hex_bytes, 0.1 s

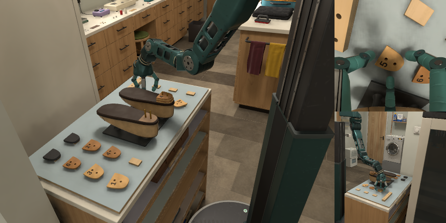R -134 622 1088, 0 100 0, 86 0 -50, 64, tips 0 -41 153, 35 20 152, -35 20 153. Base. Camera 664, -3 57 82, 100 5 0

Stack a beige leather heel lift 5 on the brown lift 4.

7FF80282D8008007F2B6A80082E8007D77E58018257EA800800800800
